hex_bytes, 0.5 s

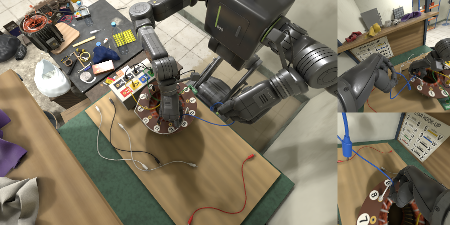R 32 656 231, 32 95 -4, -18 2 -98, 0, tips 18 35 108, 18 56 109, 6 45 63, -10 43 56, -22 41 51. L 144 453 192, -37 91 17, 73 17 66, 0, tips 18 -40 107, 19 -51 108, 6 -45 63, -10 -43 56, -22 -41 51. Base. Camera 832, -2 93 37, 100 2 0

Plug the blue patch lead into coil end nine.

7F58047FE800800800FFF8078187F07FE7EF7EC8008008008017FD7F4800800800802801800800800800FFF800800800800800800800800800800800800800800800800800800
